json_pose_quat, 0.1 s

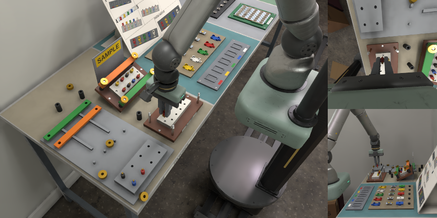R 305 376 89, 0 0 -100, 100 -1 0, 11. Base. Camera 18 841 755, 34 -54 -77, -84 -55 2
{"arm": {"position": [0.305, 0.376, 0.089], "rotation": [0.000, -0.709, -0.705, -0.003], "gripper": 0.011}, "base": [0.000, 0.000, 0.000]}

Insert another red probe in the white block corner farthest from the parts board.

{"arm": {"position": [0.300, 0.315, 0.088], "rotation": [-0.001, -0.709, -0.705, 0.000], "gripper": 0.007}}
